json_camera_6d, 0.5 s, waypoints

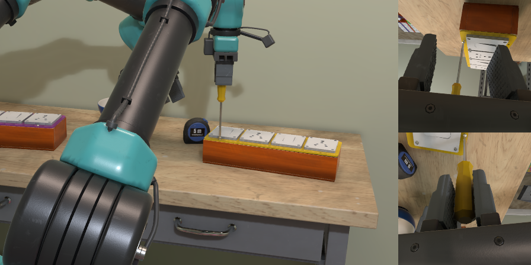R 57 -126 1345, -3 95 31, 4 31 -95, 20. L -73 -86 1428, 40 91 -3, 53 -21 83, 57. Camera 506, 3 -95 -31
{"right": {"position": [0.057, -0.126, 1.345], "rotation": [0.999, 0.016, 0.048, 0.041, 0.306, -0.951], "gripper": 0.020}, "left": {"position": [-0.073, -0.086, 1.428], "rotation": [-0.750, 0.348, 0.563, 0.525, -0.206, 0.826], "gripper": 0.057}}

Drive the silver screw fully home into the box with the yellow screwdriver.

{"right": {"position": [0.056, -0.127, 1.347], "rotation": [0.479, -0.252, 0.841, 0.877, 0.170, -0.449], "gripper": 0.000}, "left": {"position": [-0.073, -0.086, 1.428], "rotation": [-0.750, 0.348, 0.563, 0.525, -0.206, 0.826], "gripper": 0.057}}
